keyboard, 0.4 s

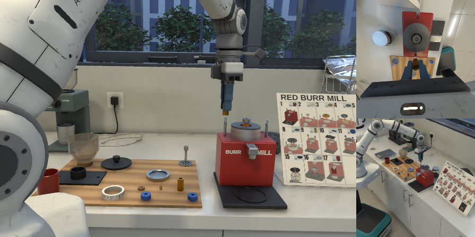R 138 117 727, 0 100 1, 13 1 -99, 17. Base. Camera 1158, 0 21 98, 100 -2 0

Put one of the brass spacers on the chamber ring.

> f26 x9
